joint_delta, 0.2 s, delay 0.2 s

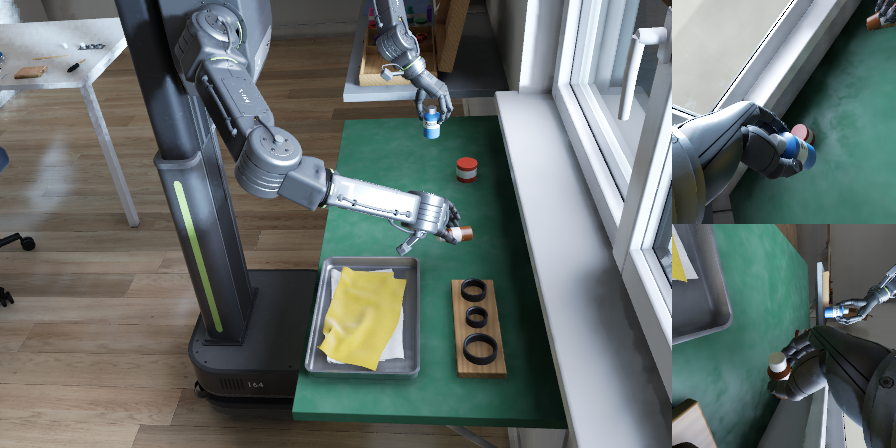R joints 51 59 -79 73 136 -47 -142, 532 -298 83, 56 18 -81, -32 95 0, 26, tips 13 20 105, 18 57 106, 3 59 105, -11 52 102, -23 54 92. L joints 96 31 -124 110 39 -47 86, 507 58 167, 0 0 -100, -93 37 0, 33, tips 13 -14 105, 18 -60 106, 3 -61 105, -10 -54 102, -23 -56 92. Torso joints 743. Base. Camera 457 -1319 901, -12 79 -61, 99 9 -9

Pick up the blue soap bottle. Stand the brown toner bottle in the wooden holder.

R486544545508615494607485t501519495i499488497m500496499r500499499l500500500 L501500500501501500500485t502482497i499511498m500507498r500500500l500500500 B500500500
